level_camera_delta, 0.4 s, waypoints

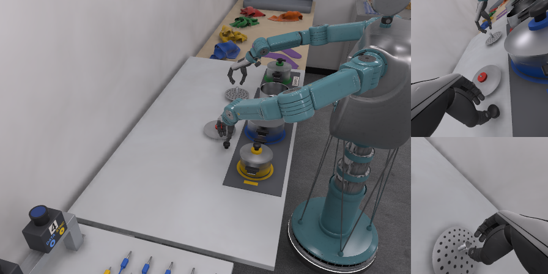R 162 867 1627, 0 100 0, -96 0 28, 25, tips 15 27 124, 21 67 125, 4 67 125. L 83 886 1188, 0 100 0, 40 0 -92, 26, tips 15 -27 124, 21 -67 125, 4 -67 126. Base. Camera 1796, 0 60 80, 100 0 0

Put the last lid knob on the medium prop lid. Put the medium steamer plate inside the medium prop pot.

R502534494500500499503t500498500i500501500m500501500 L507533499500500500514t501507500i500493500m500493500 B500500500
